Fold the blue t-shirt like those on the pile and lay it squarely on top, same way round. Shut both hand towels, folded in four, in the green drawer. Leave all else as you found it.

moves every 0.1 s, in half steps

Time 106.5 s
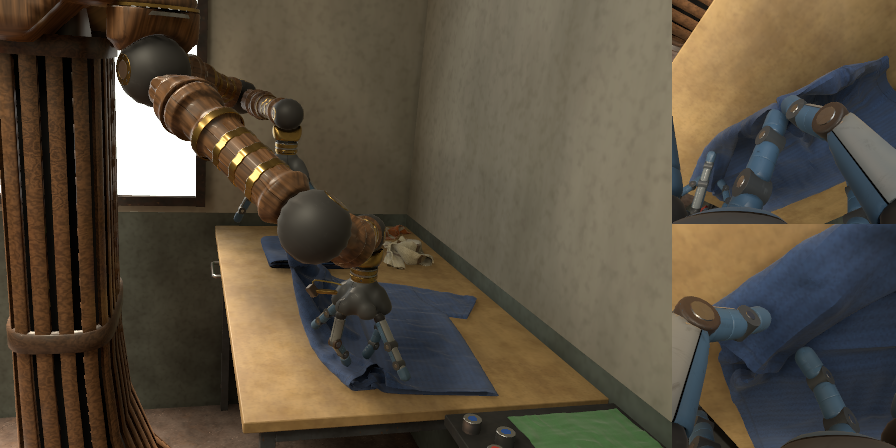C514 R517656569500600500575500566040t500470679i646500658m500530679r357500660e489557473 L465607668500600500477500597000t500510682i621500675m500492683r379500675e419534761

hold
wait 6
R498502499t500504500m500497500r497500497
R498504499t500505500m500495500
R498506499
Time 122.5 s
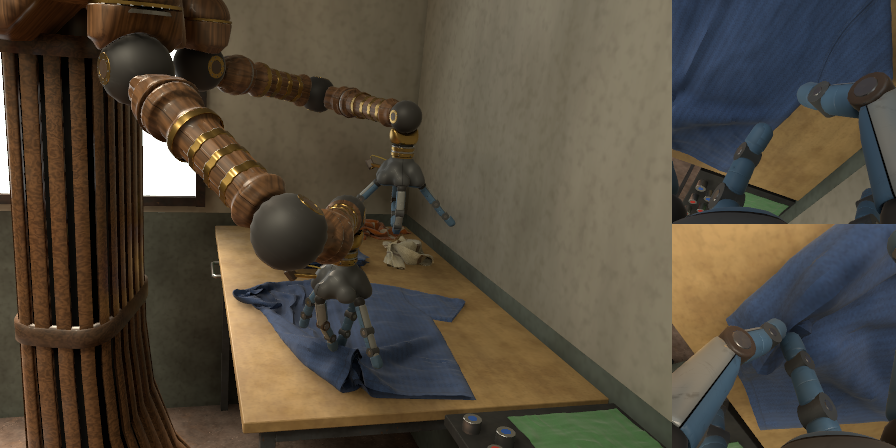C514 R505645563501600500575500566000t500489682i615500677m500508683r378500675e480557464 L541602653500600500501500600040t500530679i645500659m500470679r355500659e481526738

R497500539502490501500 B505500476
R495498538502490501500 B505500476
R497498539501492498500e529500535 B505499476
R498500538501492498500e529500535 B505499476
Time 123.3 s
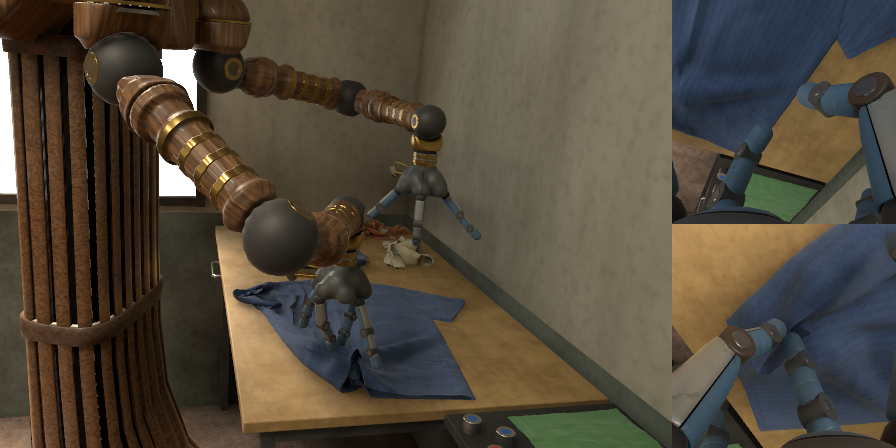C514 R505645564500600500575500566000t500489682i615500677m500508683r378500675e477559464 L552602628500600500516500599040t500530679i645500659m500470679r355500659e505526722

R497500532501492498500 B504500480
R497500529500492500500 B504499481
R497498529500492500500 B504499482
R496498527500494500500 L497498498 B504500484
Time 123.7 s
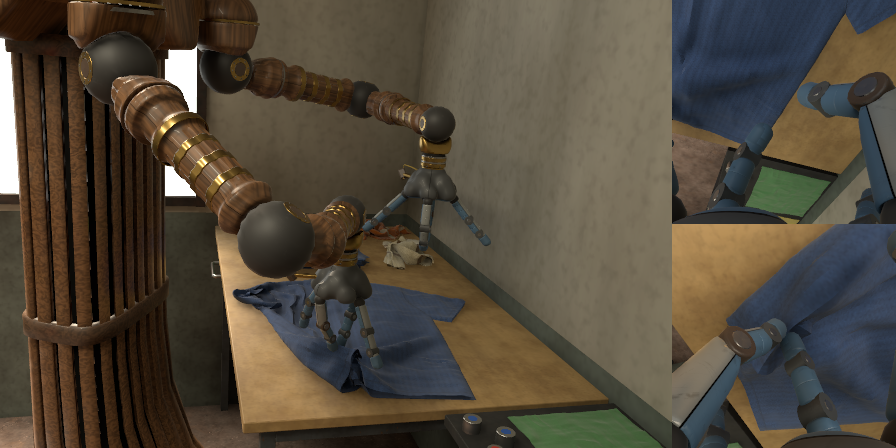C514 R505646564500600500575500566000t500489682i615500677m500508683r378500675e476560465 L556602618500600500522500598040t500530679i645500659m500470679r355500659e514526715

R497500525500494500500 B503500485
R498498523501494498500 B503500486
R497498518501496498500 B503500487
R497498515500496500500 B502500489
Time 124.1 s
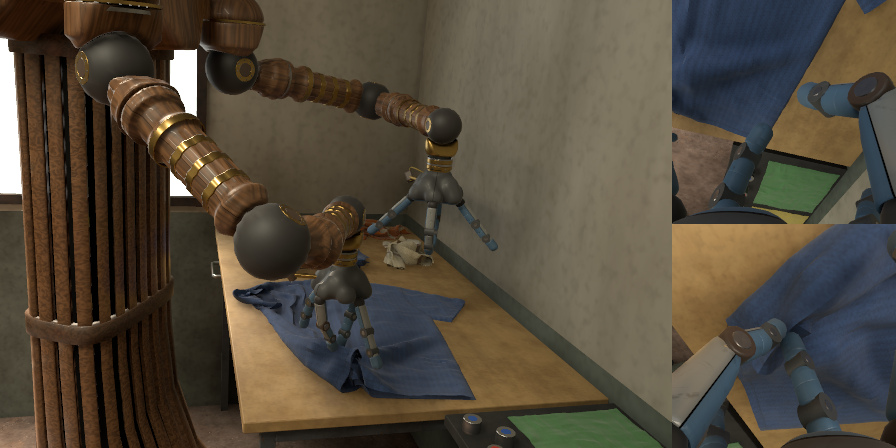C514 R505646563501600500575500566000t500489682i615500677m500508683r378500675e474561465 L558602611500600500526500597040t500530679i645500659m500470679r355500659e520526709

R498498513500496500500 B502500491
R498498510 B502500493
R497500508500498500500 B501500494
R498500506 B500500496
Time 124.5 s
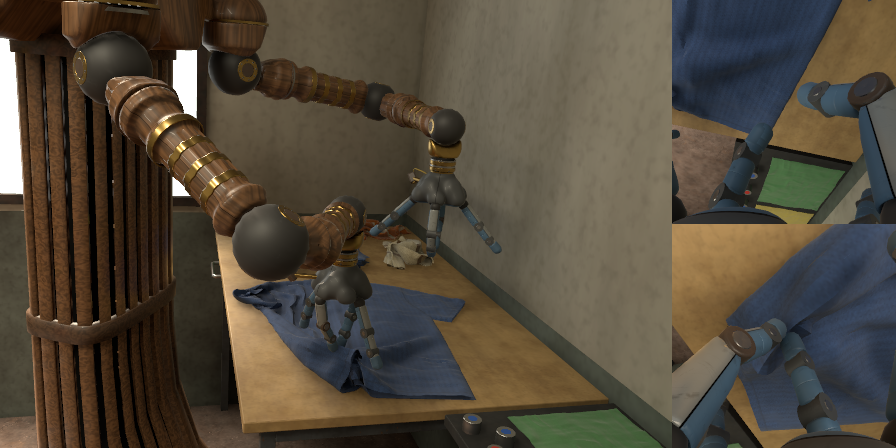C514 R505646563500600500575500566000t500489682i615500677m500508683r378500675e474561465 L559602608500600500528500596040t500530679i645500659m500470679r355500659e524526706

B500500497
R496498502
Re504492501
hold
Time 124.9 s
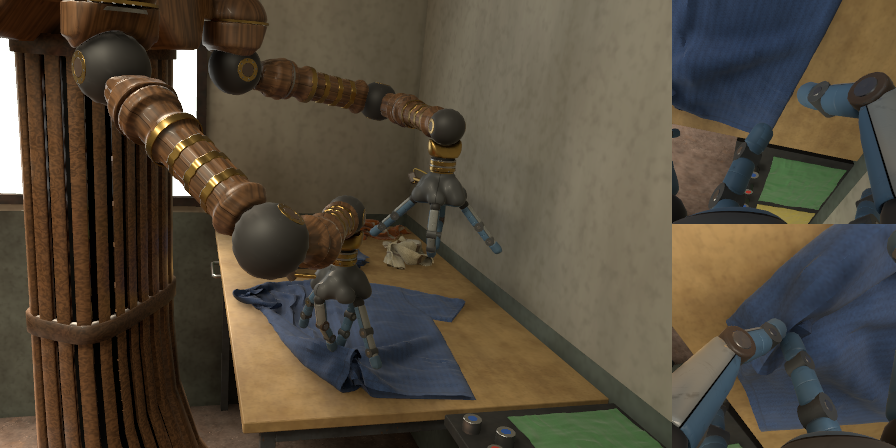C514 R505646564500600500575500566000t500489682i615500677m500508683r378500675e474561465 L559602607500600500528500596040t500530679i645500659m500470679r355500659e524526706

hold
hold
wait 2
L501500491500494500500t500497500m500502500r499500499
L505502482500488500500t500497499i501500499m500505498
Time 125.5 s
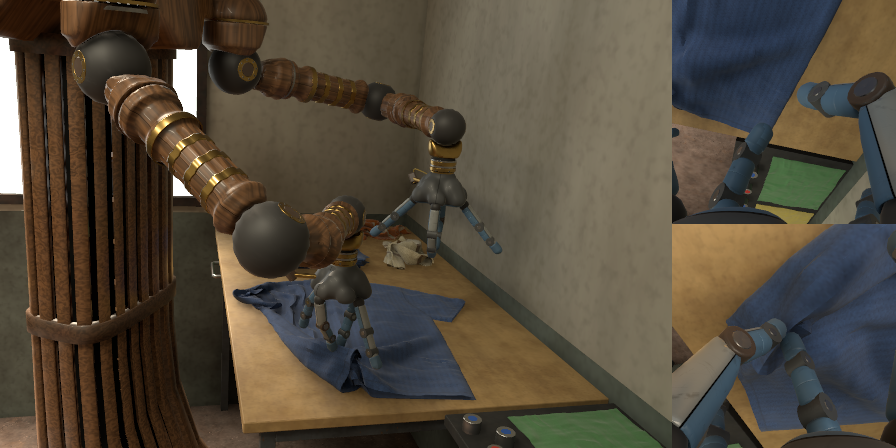C514 R505646564500600500575500566000t500489682i615500677m500508683r378500675e474561465 L559602607500600500528500596040t500530679i645500659m500470679r355500659e525526705

L508502474500486500500t500490496i498500502m500516493r502500502
L511504471500484500500t500498499i501500499m500504498r498500498
L510508468501480498500t500493497i499500501m500510495r501500501
L511510466501478498500t500504503i503500497m500492504r497500497
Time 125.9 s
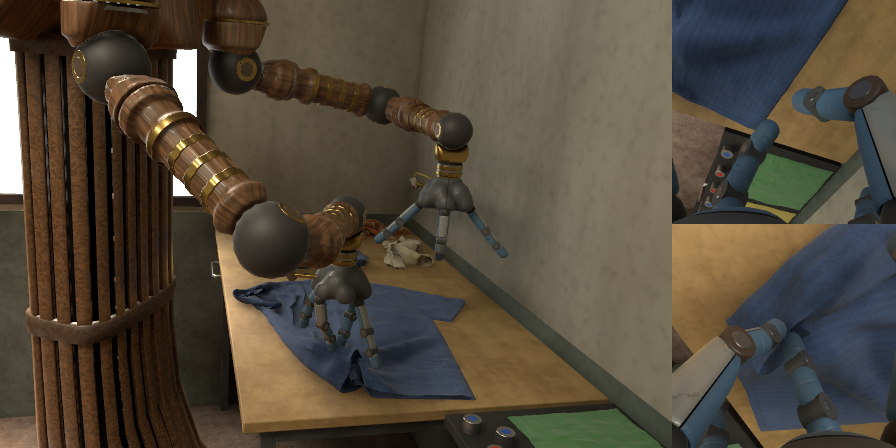C514 R505646564500600500575500566000t500489682i615500677m500508683r378500675e474561465 L562604601500600500514500599024t500524677i643500660m500480675r357500660e528529699

L512514462500478500500
L513520458500474500500
L512524455500472497500i504500497r496500496
L512528452500472497500t500501500e518518449
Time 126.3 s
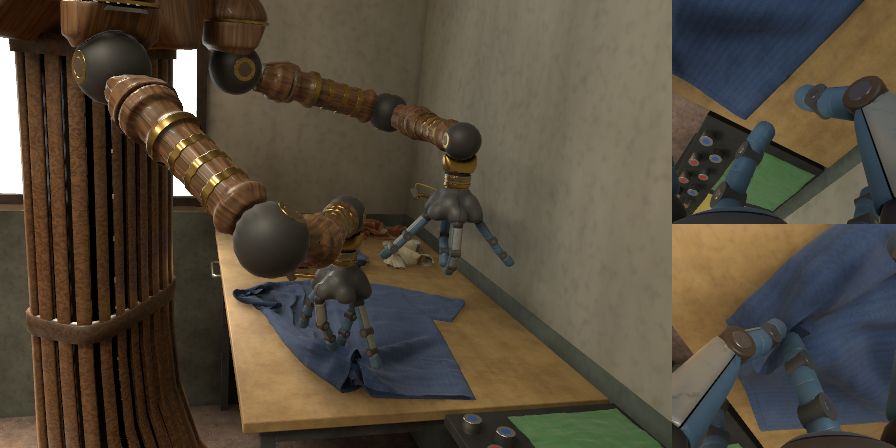C514 R505646564500600500575500566000t500489682i615500677m500508683r378500675e474561465 L565608592500600500494500600034t500527679i644500660m500473679r357500660e531533690

L512532452500470500500i502500498
L511538449500468500500
L509542448498468499500
L509544448500468497500
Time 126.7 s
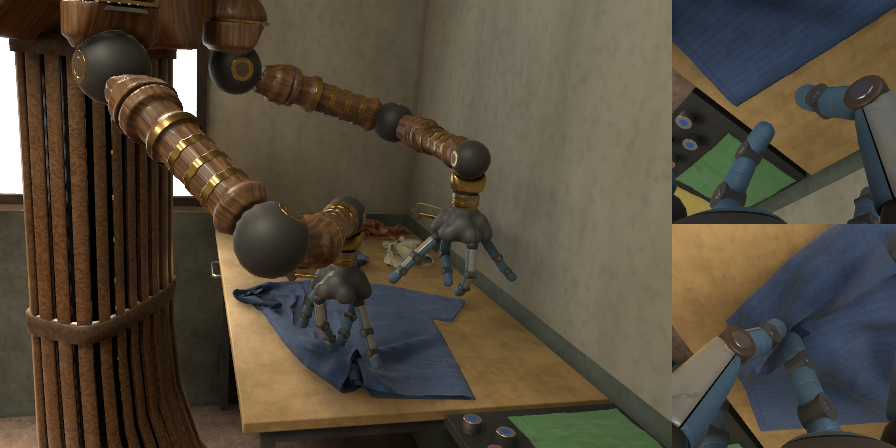C514 R505646564500600500575500566000t500489682i615500677m500508683r378500675e474561465 L568616582499600501474499596035t500527679i646500657m500473679r357500660e534539679

L508548450500468497500
L507550449500468497500e506530443
L507550451498468499500e504530442
L507552451498468499500e500532444
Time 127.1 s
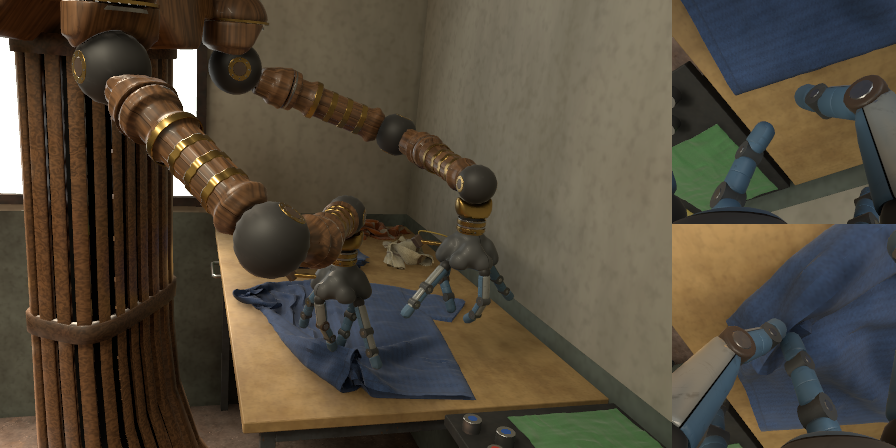C514 R505646564500600500575500566000t500489682i615500677m500508683r378500675e474561465 L571628570499600500448499585035t500527679i646500658m500473679r357500660e536545667

L505552455500472497500
L502552455500474497500
L502554452498480499500
L499558453500488500500
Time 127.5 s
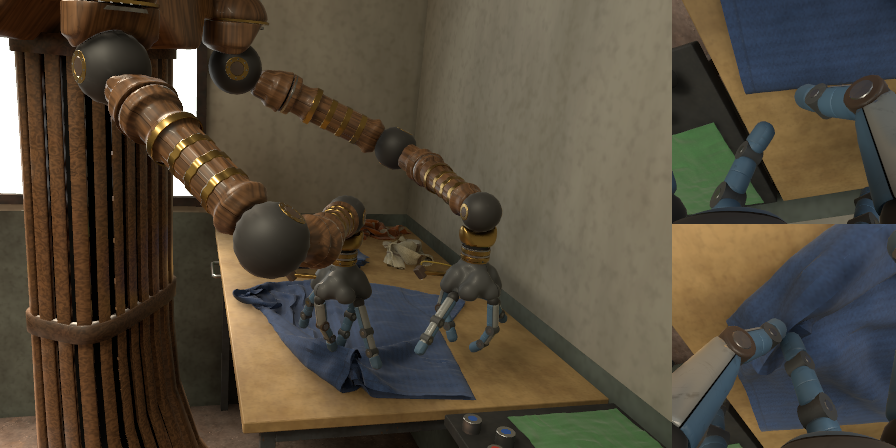C514 R505646564500600500575500566000t500489682i615500677m500508683r378500675e474560465 L572640560499600500432499573035t500527679i646500658m500473679r357500660e535553655

L499558460500490497500
L496556471500492497500e491524457
L498552486498496499500e492520473
L498548499e490520483
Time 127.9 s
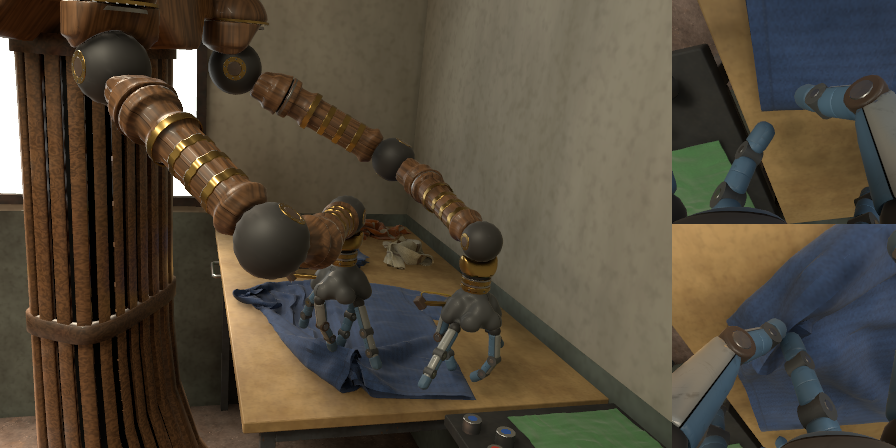C514 R505646563500600500575500566000t500489682i615500677m500508683r378500675e474561465 L572653553499600501428499569035t500527679i646500658m500473679r357500660e533558646

L498542503
L497534500
L496520499
hold
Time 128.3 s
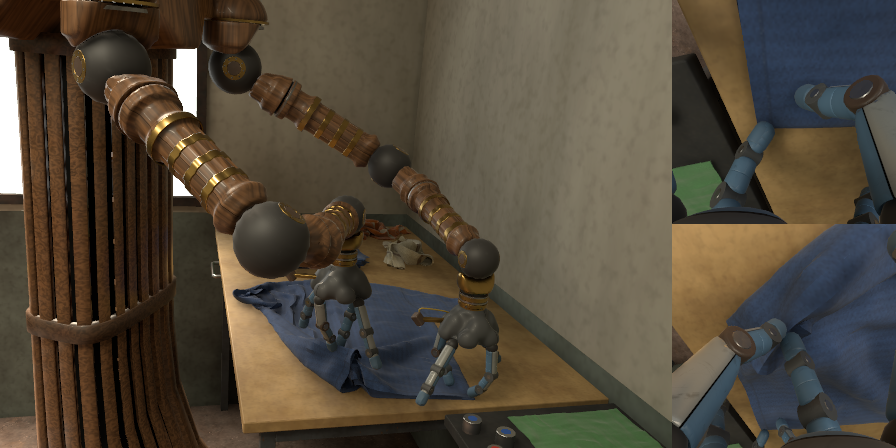C514 R505646564500600500575500566000t500489682i615500677m500508683r378500675e474560465 L572661553499600500428499569035t500527679i646500658m500473679r357500660e531562644

L499498502
hold
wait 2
L497496500
hold
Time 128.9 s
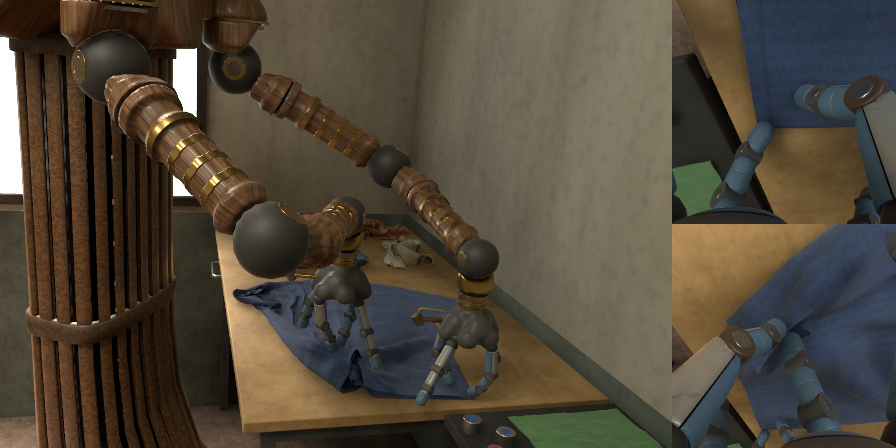C514 R505646564500600500575500566000t500489682i615500677m500508683r378500675e474560465 L572661553500600500428500569035t500527679i646500658m500473679r357500660e531562645

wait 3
L497500500
L497502500
L497502500
L499502502
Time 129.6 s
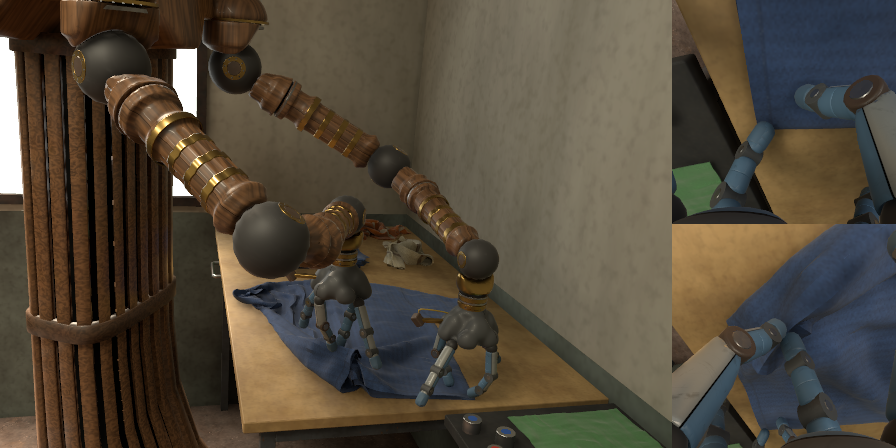C514 R505646563500600500575500566000t500489682i615500677m500508683r378500675e474560465 L572662553500600500428500569035t500527679i646500658m500473679r357500660e531562645

hold
hold
L497500500
L497502500
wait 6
Lm499499501
hold
hold
Lt500495500m500505500r497500497
L496502502
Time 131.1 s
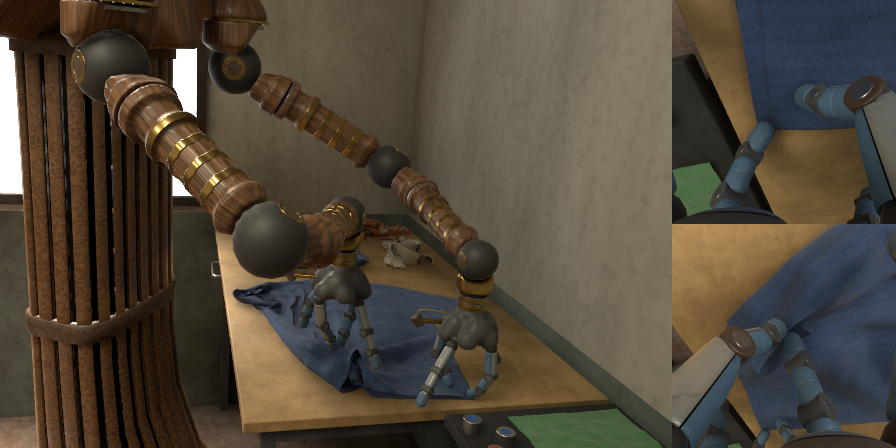C514 R505646563500600500575500566000t500489682i615500677m500508683r378500675e474560465 L572662553500600500428500569034t500527679i646500658m500473679r357500660e531562645

L495502504t500495500m500505500
L494502505t500495500m500505500
L494502505t500495500m500504500
Lt500495500m500504500
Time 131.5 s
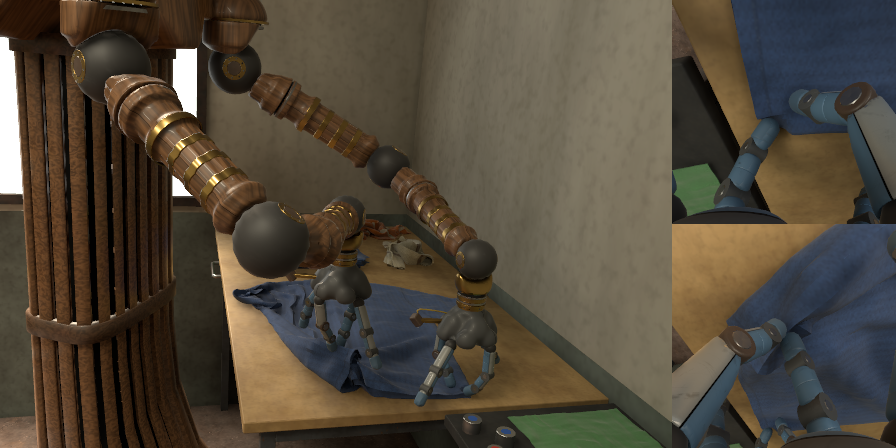C514 R505646563500600500575500566000t500489682i615500677m500508683r378500675e474560465 L572662554500600500428500569021t500520679i646500658m500480679r358500661e530562646

L493502503t500495500m500504500
L492502504t500495500m500504500
L492502504t500495500m500504500
L493502503t500495500m500504500
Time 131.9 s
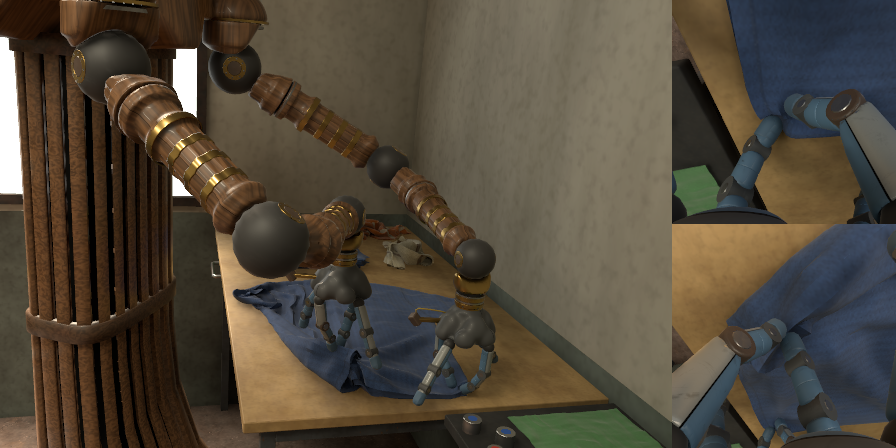C514 R505646563500600500575500566000t500489682i615500677m500508683r378500675e474560465 L571662555500600500428500569010t500514679i646500658m500485678r358500661e530563647

L493502503t500495500m500504501
L493502503t500495500m500504501
L493502503t500495500m500504500
Lt500494500m500506500
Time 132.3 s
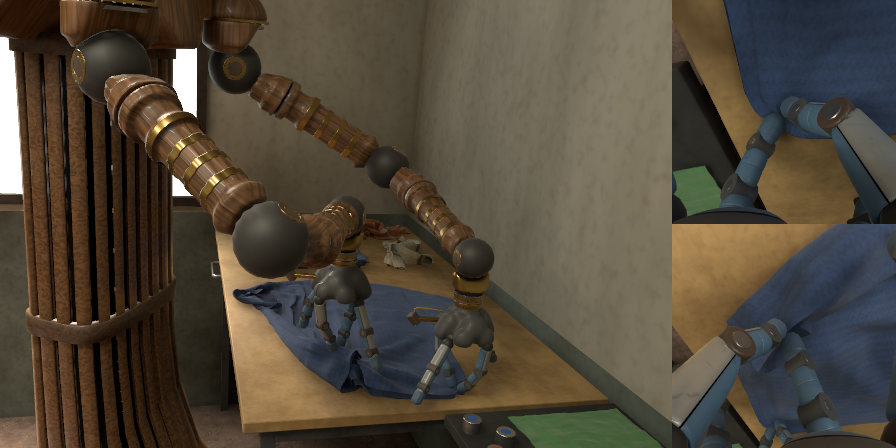C514 R505646564500600500575500566000t500489682i615500677m500508683r378500675e474560465 L570662555500600500428500569001t500509680i646500658m500489679r358500661e530563647

Lt500494500m500502499
Lt500492496i498500502m500510495r498500498
Lt500486492i493500506m500519490r501500501
L497504500t500484489m500525486r505500504
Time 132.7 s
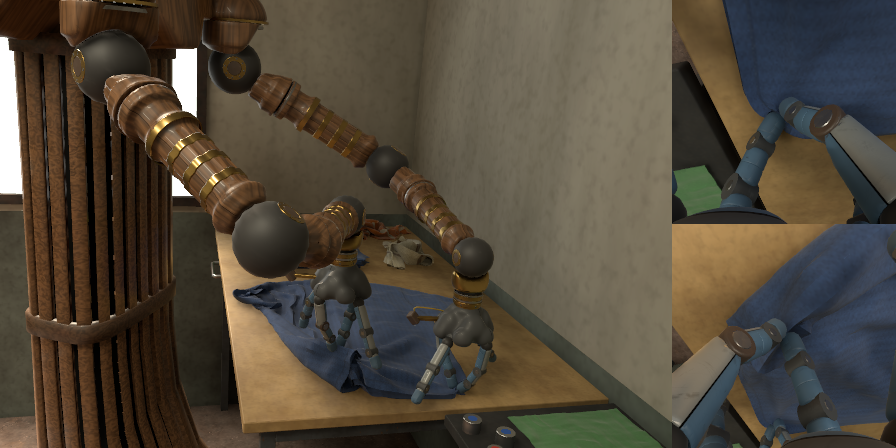C514 R505646564500600500575500566000t500489682i615500677m500508683r378500675e474560465 L570661555500600500428500569000t500508681i644500659m500488680r359500662e530563648

Li492500506m500524486r508500506
Li492500506r508500506
Li492500506r508500506
Li492500505r508500505
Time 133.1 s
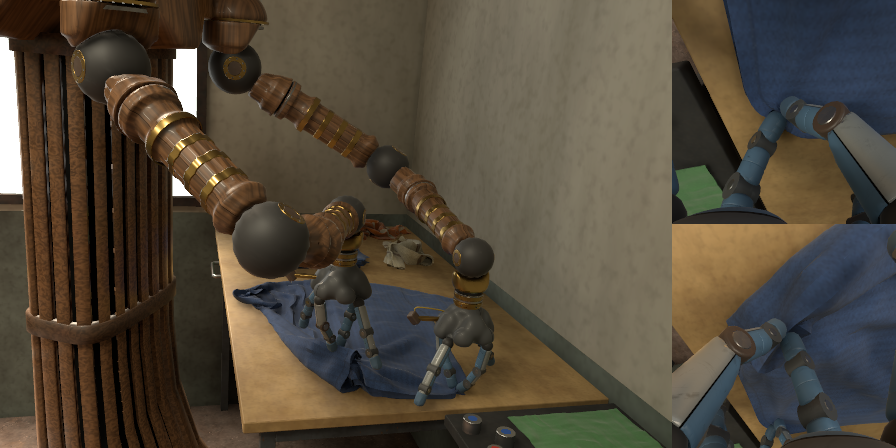C514 R505646563500600500575500566000t500489682i615500677m500508683r378500675e474560465 L570661555500600500428500569000t500509681i634500667m500490680r367500668e530563648

Li492500505r506500504
Li492500505r502500501
Li492500505r503500502
Li492500504
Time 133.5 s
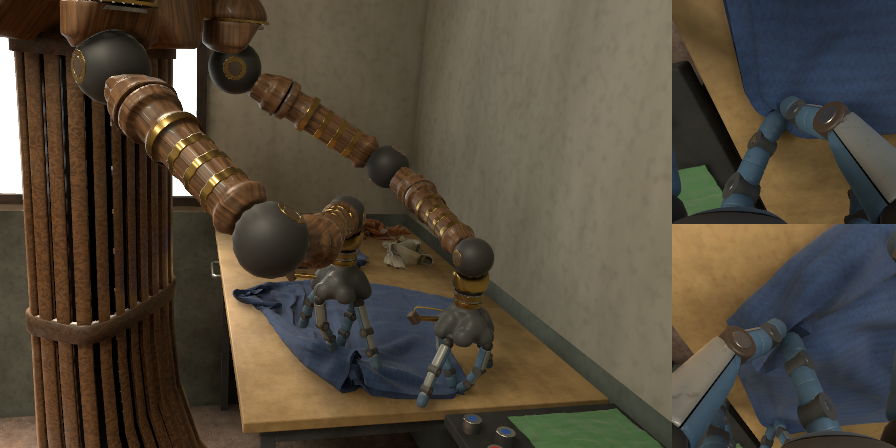C514 R505646563500600500575500566000t500489682i615500677m500508683r378500675e474560465 L570661555500600500428500569000t500509681i625500673m500490680r372500672e530563648

hold
hold
L498492503i496500502
L499484504
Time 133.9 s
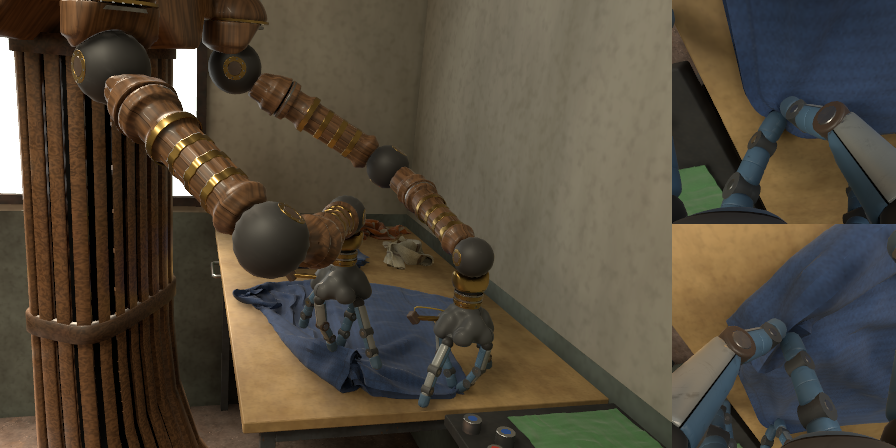C514 R505646563500600500575500566000t500489682i615500677m500508683r378500675e474560465 L570661555500600500428500569000t500509681i619500676m500490680r375500674e530562648

L499476504
L499470504
L502468504
L502468504
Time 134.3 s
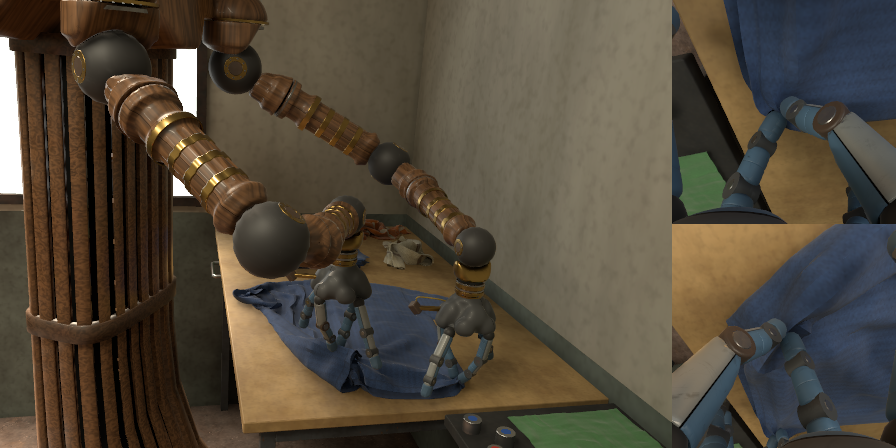C514 R505646564500600500575500566000t500489682i615500677m500508683r378500675e474560465 L571655556500600500428500569000t500509681i616500677m500490680r375500674e531561650

L504468505
L503470507
L501474506e507484500
L500478503
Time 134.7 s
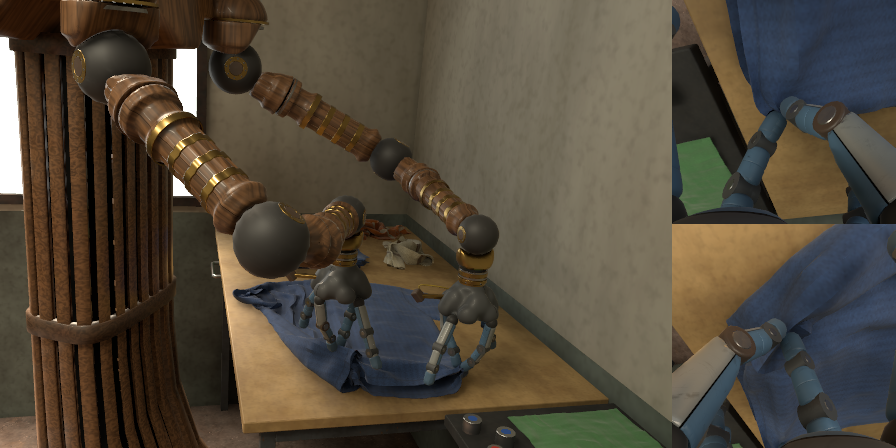C514 R505646564500600500575500566000t500489682i615500677m500508683r378500675e474560465 L572649557500600500428500569000t500509681i616500677m500490680r375500674e532558652

L500486503
hold
hold
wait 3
L500498500
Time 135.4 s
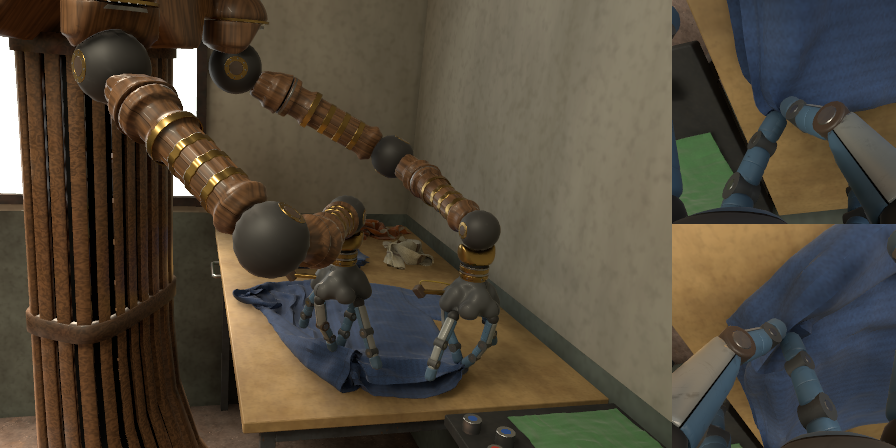C514 R505646564500600500575500566000t500489682i615500677m500508683r378500675e474560465 L572648558500600500428500569000t500509681i616500677m500490680r375500674e533557652

L505498503
L508498506
L508498506
L509498504
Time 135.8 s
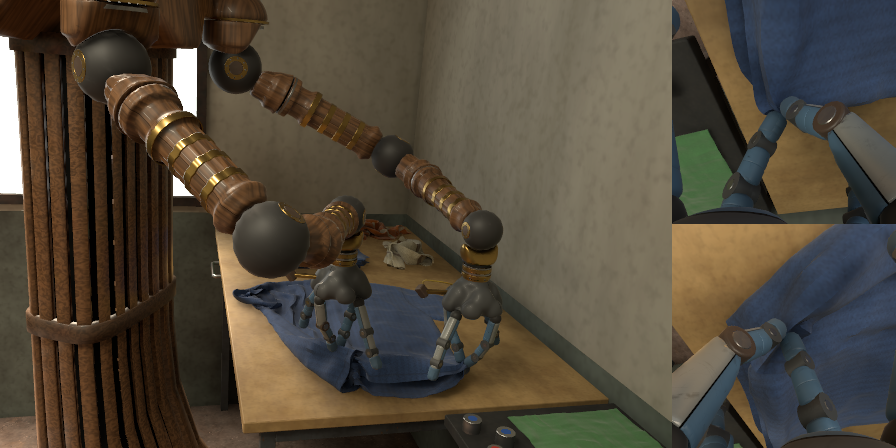C514 R505646564500600500575500566000t500489682i615500677m500508683r378500675e474560465 L574648558500600500428500569000t500509681i616500677m500490680r375500674e533556653

L509498504
L508498503
L508498506
L508498506
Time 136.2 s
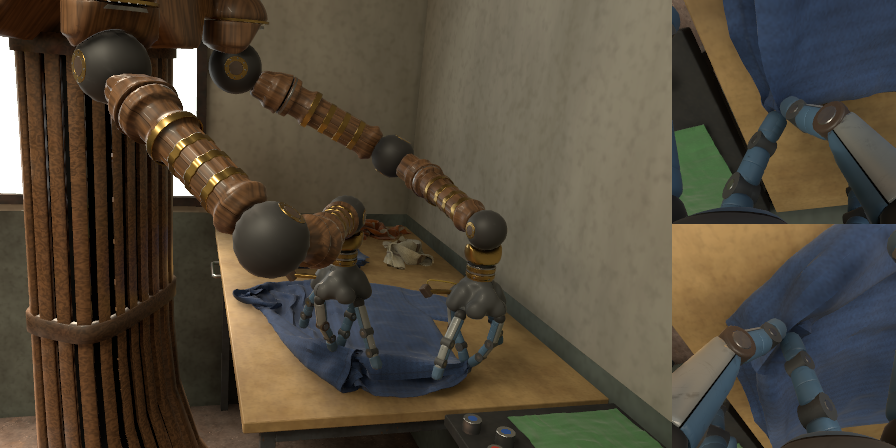C514 R505646564500600500575500566000t500489682i615500677m500508683r378500675e474560465 L576648559500600500428500569000t500509681i616500677m500490680r375500674e533556652

L509498504
L509498504
L508498506
L508498506
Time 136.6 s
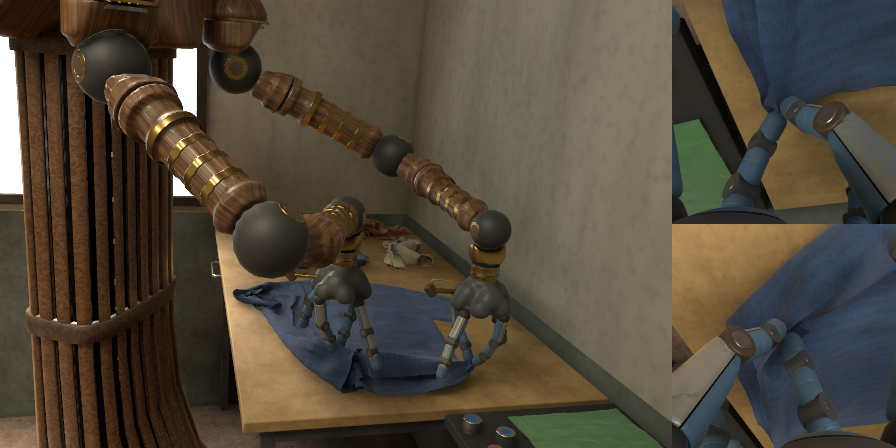C514 R505646564500600500575500566000t500489682i615500677m500508683r378500675e474560465 L578648560500600500428500569000t500509681i616500677m500490680r375500674e533556652

L509498504
L509498504
L508498506
L507498505
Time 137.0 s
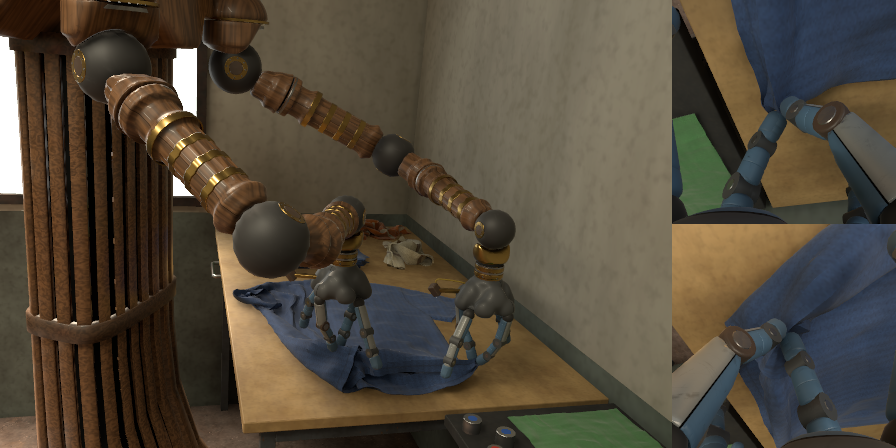C514 R505646564500600500575500566000t500490682i615500677m500508683r378500675e474560465 L581648561500600500428500569000t500509681i616500677m500490680r375500674e533556652

L508498503
L509498504
L508498506
L508498506
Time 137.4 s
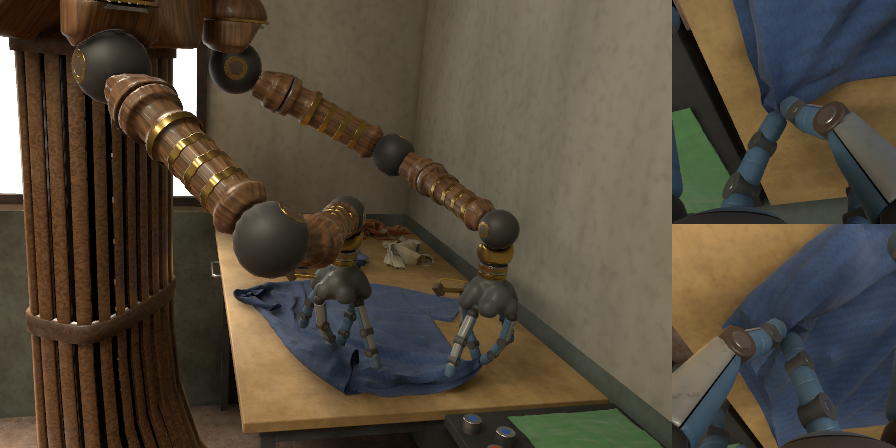C514 R505646564500600500575500566000t500490682i615500677m500508683r378500675e474560465 L583648562500600500428500569000t500509681i616500677m500490680r375500674e534555652

L508498506
L507498505
L508498503
L506496502
